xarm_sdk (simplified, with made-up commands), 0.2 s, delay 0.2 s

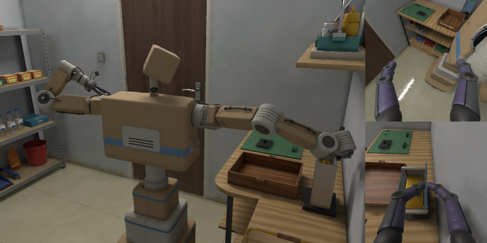R 98 -796 1028, 82 -7 -57, -8 -100 0, 0, tips 0 -7 145, 0 7 146. L 165 365 1157, 36 -72 -60, -86 -50 7, 126, tips 0 75 146, 0 -74 147. Base. Camera -1137 -630 1554, 87 37 -33, 39 -92 -1
right.set_servo_cartesian([97.8, -795.6, 1028.2, 179.7, -55.4, -4.6])
right.set_gripper_position(0)
right.move_thumb(0.0, -7.1, 145.0)
right.move_index(0.0, 6.7, 145.8)
left.set_servo_cartesian([165.1, 365.2, 1157.0, 173.2, -53.1, -54.5])
left.set_gripper_position(850)
left.move_thumb(0.0, 74.6, 146.0)
left.move_index(0.0, -74.1, 146.5)
base.move(0.0, 0.0, 0.0)

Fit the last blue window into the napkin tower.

right.set_servo_cartesian([97.2, -796.4, 999.9, 179.7, -55.1, -4.7])
right.move_thumb(0.0, 15.9, 131.2)
right.move_index(0.0, -28.3, 121.8)
left.set_servo_cartesian([165.2, 365.1, 1157.0, 173.1, -53.1, -54.4])
base.move(-0.2, -0.1, 0.0)
